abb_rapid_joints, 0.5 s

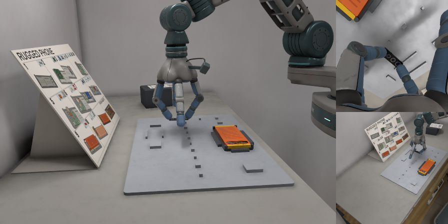R joints 50 -75 36 85 0 59 18, 573 62 62, 1 0 -100, 99 11 1, 35, tips 0 -28 157, 112 0 148, 0 26 156, -111 0 148. Torso joints 537. Camera 524 933 286, 9 -97 -24, -100 -8 -4
MoveAbsJ [50.1,-75.2,36.1,84.8,0.3,58.9,18.5], vmax, fine, tool0;
g_MoveTo 35.1;
Set_thumb [0.0,-27.8,156.6];
Set_index [111.7,0.0,148.0];
Set_middle [0.0,26.3,156.1];
Set_ring [-111.4,0.0,148.1];
Set_torso [537.3];

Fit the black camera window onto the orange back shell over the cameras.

MoveAbsJ [48.0,-91.0,27.9,98.8,-0.2,53.3,36.7], vmax, fine, tool0;
g_MoveTo 32.9;
Set_thumb [0.0,-27.0,156.4];
Set_index [112.0,0.0,147.2];
Set_middle [0.0,24.8,155.4];
Set_ring [-111.3,0.0,148.2];
